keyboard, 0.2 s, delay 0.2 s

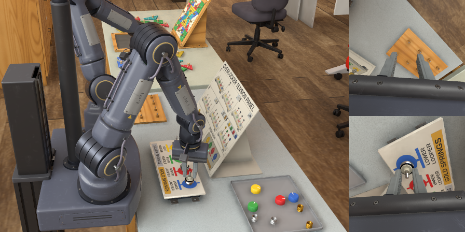R 64 905 1236, 2 99 14, -99 0 17, 21. L -130 798 1696, 0 100 0, -74 0 67, 39. Base. Camera 1839, 1 49 87, 100 -1 0

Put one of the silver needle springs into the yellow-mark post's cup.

R> a1 x10 L> a1
